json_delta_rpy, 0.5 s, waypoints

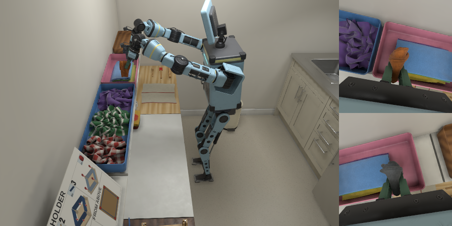R 672 -147 540, 43 -3 -90, -1 -100 2, 19. L 669 129 541, 45 4 -89, 0 -100 -5, 16. Base. Camera 461 1670 1348, -5 -78 -62, -100 5 2

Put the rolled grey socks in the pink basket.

{"right": {"position": {"x": 2.0, "y": -1.5, "z": -41.9}, "rotation": {"roll": -1.1, "pitch": 2.1, "yaw": -0.1}, "grip": 0.15}, "left": {"position": {"x": 3.4, "y": 12.7, "z": -43.0}, "rotation": {"roll": 1.5, "pitch": 2.5, "yaw": 0.4}, "grip": 0.13}, "base": {"forward": 0.1, "left": 0.1, "turn_left": 0.0}}
